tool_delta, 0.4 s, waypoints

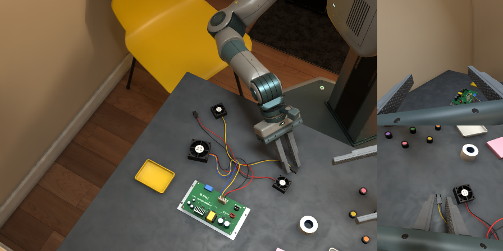R 251 1229 570, 32 79 -53, -86 1 -52, 26. L 312 943 377, -98 7 -21, -21 -4 98, 128. Camera 1248, -4 86 50, 100 4 0

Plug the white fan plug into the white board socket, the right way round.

R513499464500500500500 L500500500500500500500
